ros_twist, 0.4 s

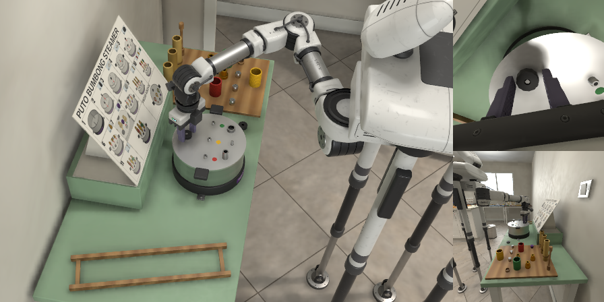R 673 -90 144, 1 0 -100, -49 -87 0, 41. Base. Camera 422 1044 1481, 7 -63 -77, -98 -17 5

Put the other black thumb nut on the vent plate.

twist: {linear: {x: -0.023, y: -0.029, z: 0.065}, angular: {x: 0.00, y: 0.01, z: 0.44}}
gripper: {position: 0.049}
cmd_vel: {linear: {x: 0.000, y: 0.000}, angular: {z: 0.000}}
